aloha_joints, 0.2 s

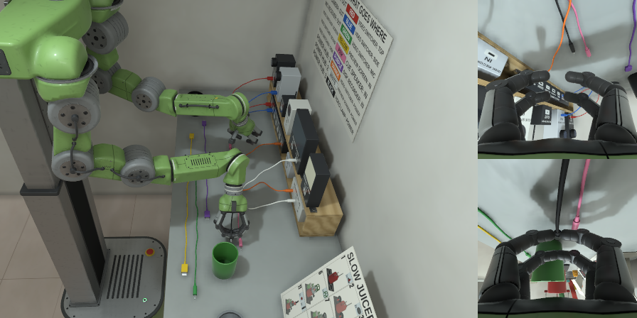R joints -13 -12 66 34 9 -118 55, 490 -233 41, -2 -53 -85, 100 -4 0, 6, tips 19 -10 130, 18 12 131, -18 5 132, -18 -5 131. L joints -18 -12 77 37 8 -112 17, 569 168 143, 28 42 -86, -83 56 0, 20, tips 18 18 130, 18 -18 130, -18 -18 130, -18 18 131. Torso joints 803. Base. Camera 366 -958 1070, 12 73 -68, 99 -8 9
[-0.313, -0.218, 1.342, 0.649, 0.133, -1.962, 0.304, 0.16, 0.018, 0.018, 0.130, 0.018, -0.018, 0.130, -0.018, -0.018, 0.130, -0.018, 0.018, 0.131, -0.232, -0.217, 1.155, 0.589, 0.154, -2.058, 0.953, 0.05, 0.019, -0.010, 0.130, 0.018, 0.012, 0.131, -0.018, 0.005, 0.132, -0.018, -0.005, 0.131, 0.803, 0.000, 0.000, 0.000]

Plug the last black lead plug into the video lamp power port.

[-0.294, -0.161, 1.312, 0.568, 0.173, -2.006, 0.478, 0.16, 0.018, 0.018, 0.130, 0.018, -0.019, 0.130, -0.018, -0.018, 0.130, -0.018, 0.018, 0.130, -0.232, -0.215, 1.154, 0.586, 0.155, -2.060, 0.955, 0.00, 0.019, -0.003, 0.126, 0.018, -0.001, 0.123, -0.018, -0.010, 0.122, -0.018, 0.009, 0.123, 0.803, 0.000, 0.000, 0.000]
